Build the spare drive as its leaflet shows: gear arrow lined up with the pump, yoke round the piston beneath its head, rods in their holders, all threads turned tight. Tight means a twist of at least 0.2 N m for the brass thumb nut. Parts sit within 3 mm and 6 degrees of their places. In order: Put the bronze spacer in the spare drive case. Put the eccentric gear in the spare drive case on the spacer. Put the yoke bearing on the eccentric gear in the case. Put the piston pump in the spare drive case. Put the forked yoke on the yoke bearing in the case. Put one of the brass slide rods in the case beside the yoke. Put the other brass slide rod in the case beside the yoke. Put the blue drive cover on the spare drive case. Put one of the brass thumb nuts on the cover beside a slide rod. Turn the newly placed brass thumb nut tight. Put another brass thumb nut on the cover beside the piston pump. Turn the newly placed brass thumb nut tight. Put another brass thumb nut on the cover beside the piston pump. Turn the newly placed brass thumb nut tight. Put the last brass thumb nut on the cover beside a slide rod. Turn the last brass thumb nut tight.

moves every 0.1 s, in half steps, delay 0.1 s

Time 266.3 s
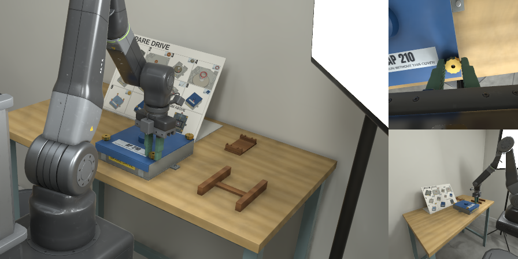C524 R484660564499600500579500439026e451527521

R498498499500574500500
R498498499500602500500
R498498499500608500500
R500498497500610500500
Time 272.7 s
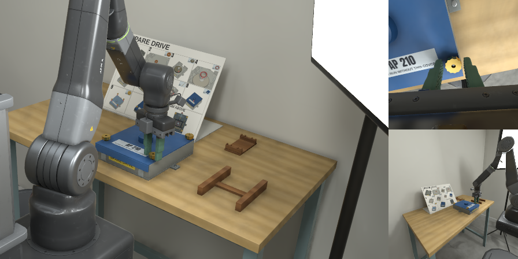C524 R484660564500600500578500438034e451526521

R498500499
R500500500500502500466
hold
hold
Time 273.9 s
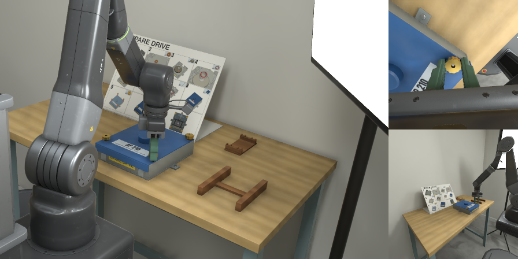C524 R484660564500600500492500400025e451526521

R500500497500610500500
R500500497500610500500
R500500497499610502500
R500500497499610502500
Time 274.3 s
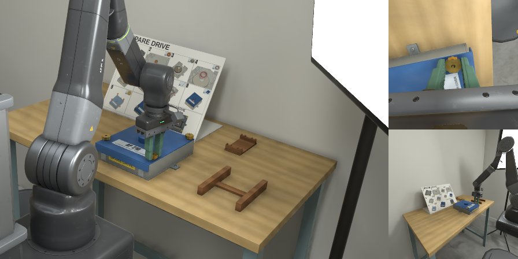C524 R484660564500600501420500439025e451526521

R500500497499610502500
R500500497499610502500
R498500499499610502500
R498500499499610502500
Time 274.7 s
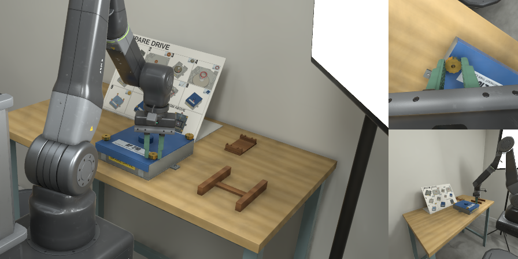C524 R484660564500600500402500519025e451526521

R498500499500610503500
R500500497500610503500
R498500499502610501500
R498500499502610501500
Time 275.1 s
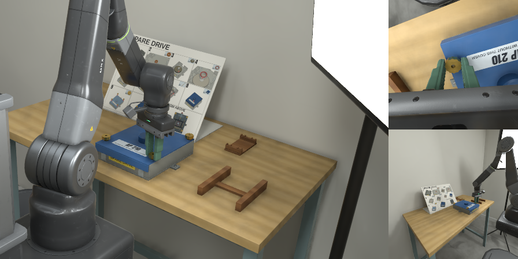C524 R484660564500600500448500585025e451527521

R498500499502610501500
R498500499502610501500
R498500499502610501500
R498500499502610501500
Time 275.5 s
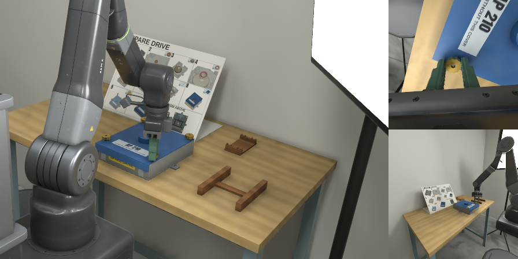C524 R484660564500600500529500596025e451527521

R498500499502610501500
R498500499502610501500
R498500499502610501500
R498500499499600502500
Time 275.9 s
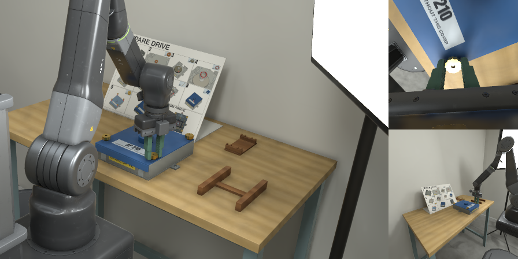C524 R484660564500600500590500543025e451527521

R498500499499560502500
hold
hold
R498500499502500501510
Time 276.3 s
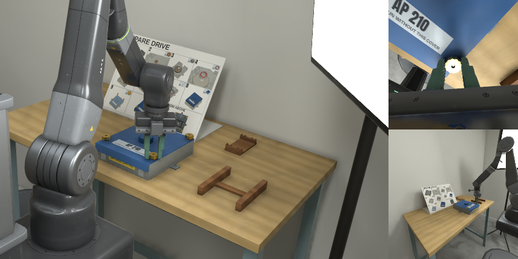C524 R484660564500600500598500518025e451527521

R498500499502500501509
hold
hold
hold
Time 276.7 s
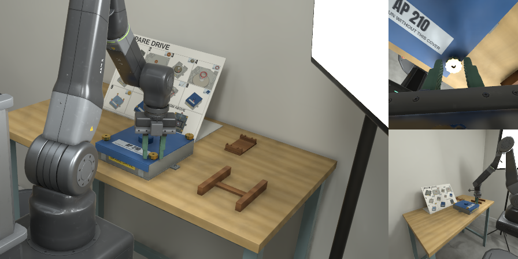C524 R484661564500600501598500518034e451527521

R500498500500472500500
R498500499500426500500
R500500497500398500500
R501500498501390498500
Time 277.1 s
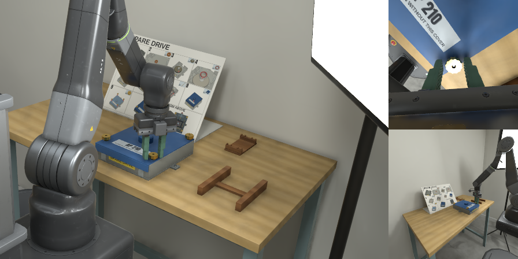C524 R484661564499600500580500560034e451527521

R500498500501390498500
R498498499500390500500
R498500499500390500500
R500500500501390498500
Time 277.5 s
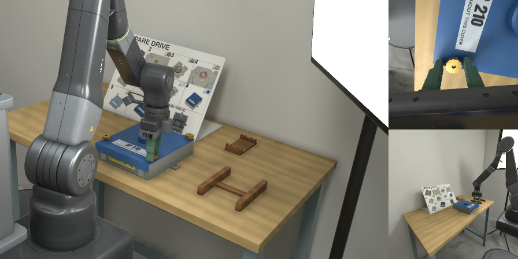C524 R484661564499600500509500600034e451527521

R500498500501390498500
R500498497500390500500
R500500497500390500500
R500500500500390500500
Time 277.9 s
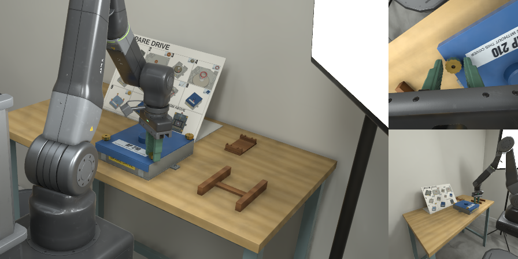C524 R484660564499600501432499573034e451527521

R500500500501390498500
R498500499501390498500
R500498497500390500500
R501498498500390500500
